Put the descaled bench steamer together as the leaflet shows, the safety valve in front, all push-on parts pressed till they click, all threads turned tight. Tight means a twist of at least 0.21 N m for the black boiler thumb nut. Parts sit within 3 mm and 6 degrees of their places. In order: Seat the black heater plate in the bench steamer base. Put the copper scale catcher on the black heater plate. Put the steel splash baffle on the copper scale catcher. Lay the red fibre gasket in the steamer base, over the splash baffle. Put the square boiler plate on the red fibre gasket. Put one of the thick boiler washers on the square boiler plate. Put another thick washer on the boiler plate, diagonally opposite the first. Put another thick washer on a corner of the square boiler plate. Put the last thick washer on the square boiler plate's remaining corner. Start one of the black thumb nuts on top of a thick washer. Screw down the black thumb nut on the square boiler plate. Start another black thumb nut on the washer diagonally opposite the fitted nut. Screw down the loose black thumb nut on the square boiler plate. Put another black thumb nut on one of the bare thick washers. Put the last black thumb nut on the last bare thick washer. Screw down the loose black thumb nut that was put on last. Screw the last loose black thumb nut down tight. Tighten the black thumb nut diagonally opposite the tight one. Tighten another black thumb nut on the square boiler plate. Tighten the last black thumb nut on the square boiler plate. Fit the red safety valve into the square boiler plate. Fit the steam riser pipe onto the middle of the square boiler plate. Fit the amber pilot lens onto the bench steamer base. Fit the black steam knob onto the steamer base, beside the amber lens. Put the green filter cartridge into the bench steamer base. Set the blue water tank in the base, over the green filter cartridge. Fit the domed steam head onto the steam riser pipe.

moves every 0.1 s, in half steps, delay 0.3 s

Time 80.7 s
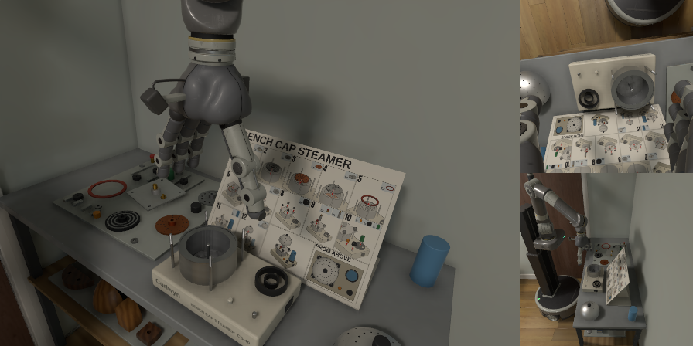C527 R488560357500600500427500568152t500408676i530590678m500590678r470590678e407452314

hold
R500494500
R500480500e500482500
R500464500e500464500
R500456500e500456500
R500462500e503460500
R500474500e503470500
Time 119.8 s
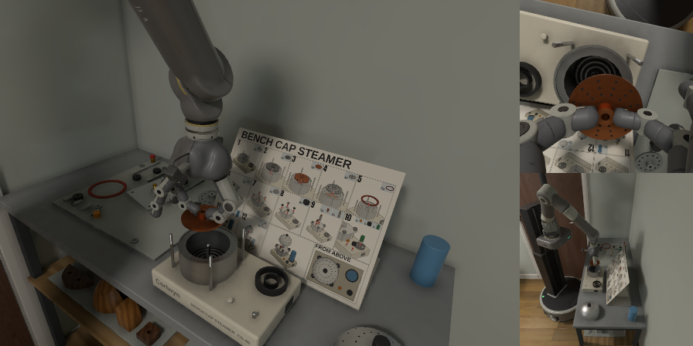C527 R480596383499600500410499543014t500479657i530594677m500517659r470594676e446455325

R498516499
hold
hold
hold
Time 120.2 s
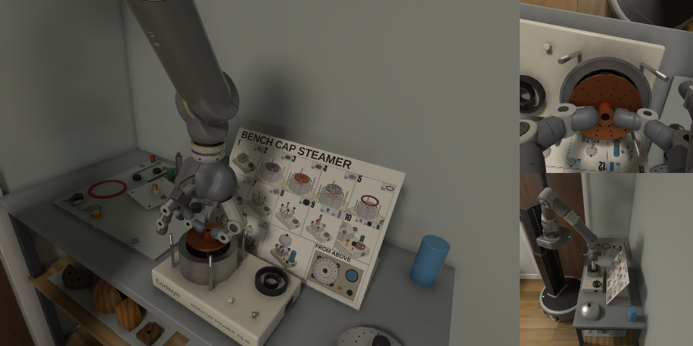C527 R482604380499600500411499545014t500479657i530594677m500517659r470594676e451459325

R502502501
R502506501
R500510500
R498512499
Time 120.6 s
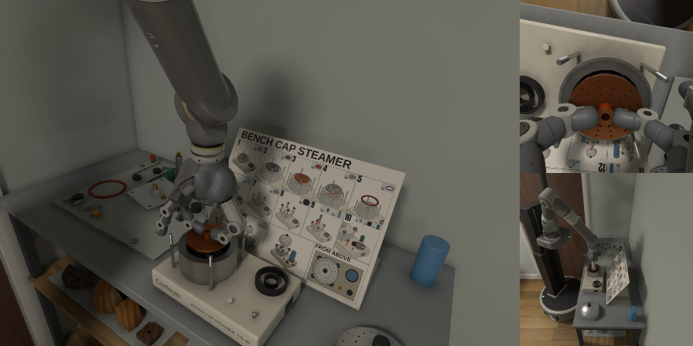C527 R482605380500600500411500545014t500479657i530594677m500517659r470594676e451459325

R500512500
R499512502
R499512502
R500512500
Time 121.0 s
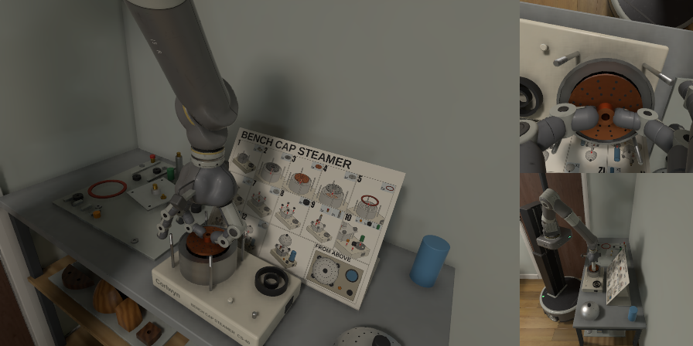C527 R482607380500600500411500545014t500479657i530594677m500517659r470594676e452461326

R501510498m500472481
R500506500
hold
R498500499
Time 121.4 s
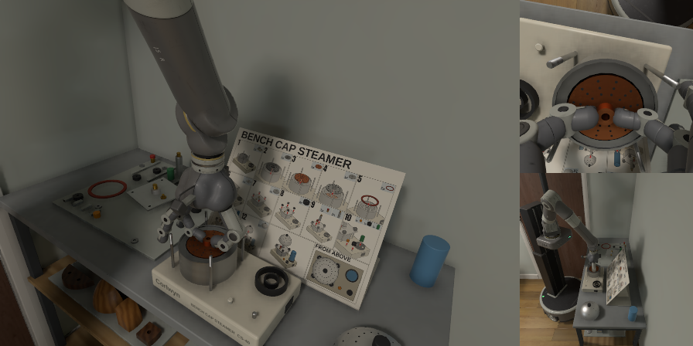C527 R483610380500600500411500545014t500479657i530594677m500517659r470594676e454462327

hold
hold
Rt500513493m500478486
Rt500504498m500491496
